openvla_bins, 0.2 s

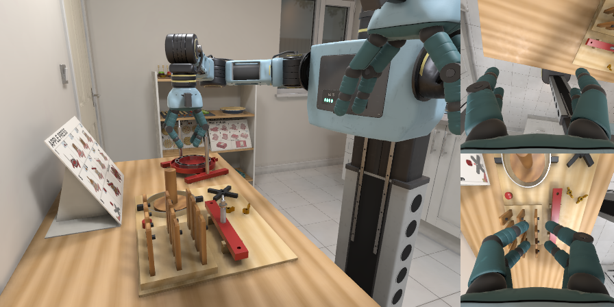R -112 -33 722, 0 96 28, 95 -9 31, 24, tips 19 -20 131, 19 20 131, -19 20 131, -19 -20 131. L 195 -49 325, 0 96 28, -51 -24 82, 112, tips 19 66 131, 19 -66 131, -19 -66 131, -19 66 131. Base. Camera 1212, 0 -96 -28

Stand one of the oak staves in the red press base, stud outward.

128 153 135 128 127 128 54 128 128 128 128 128 128 128 128 128 128 128 128 128 128 128 128 128 128 255 128 128 128 128 128 128 128 128 128 128 128 128 128 128 128
